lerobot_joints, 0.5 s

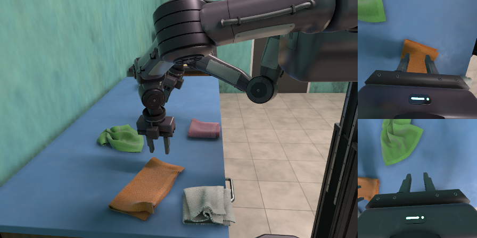R joints 11 -8 27 106 -67 -94 46, 516 -289 914, 38 -4 -93, -12 -99 -1, 32. L joints 83 9 -112 74 -56 4 61, 493 -29 841, -1 -19 -98, -99 10 -1, 42. Torso joints 783. Base. Camera 324 715 1285, 12 -91 -41, -99 -12 -4
{"right_j1.pos": 11.2, "right_j2.pos": -7.7, "right_j3.pos": 26.9, "right_j4.pos": 106.2, "right_j5.pos": -67.4, "right_j6.pos": -94.2, "right_j7.pos": 46.0, "right_grip.pos": 29, "left_j1.pos": 82.8, "left_j2.pos": 9.1, "left_j3.pos": -112.1, "left_j4.pos": 74.5, "left_j5.pos": -55.8, "left_j6.pos": 3.6, "left_j7.pos": 60.9, "left_grip.pos": 38, "t1.pos": 783.2, "forward.pos": 0.0, "left.pos": 0.0, "turn_left.pos": 0.0}

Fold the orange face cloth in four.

{"right_j1.pos": 11.2, "right_j2.pos": -7.8, "right_j3.pos": 26.9, "right_j4.pos": 106.2, "right_j5.pos": -67.4, "right_j6.pos": -94.2, "right_j7.pos": 46.0, "right_grip.pos": 29, "left_j1.pos": 81.6, "left_j2.pos": 3.2, "left_j3.pos": -114.6, "left_j4.pos": 67.2, "left_j5.pos": -55.3, "left_j6.pos": 7.5, "left_j7.pos": 53.0, "left_grip.pos": 38, "t1.pos": 783.2, "forward.pos": 0.0, "left.pos": -0.1, "turn_left.pos": 0.0}
